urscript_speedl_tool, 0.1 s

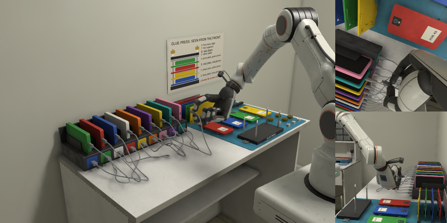R 98 453 1239, -90 6 -42, 6 100 0, 0, tips 24 53 154, 26 81 156, 9 64 89, -14 60 80, -31 59 72. Base. Camera 572, -1 34 94, 100 2 0

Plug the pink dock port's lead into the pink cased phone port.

speedl(in_tool([0.078, 0.036, 0.023, -0.11, -0.31, 0.04]), a=5)
rq_move(255)
set_thumb([0.000, 0.000, 0.000])
set_index([0.000, 0.000, 0.000])
set_middle([0.000, 0.000, 0.000])
set_ring([0.000, 0.000, 0.000])
set_little([0.000, 0.000, 0.000])
set_base([0.000, 0.000, 0.00])
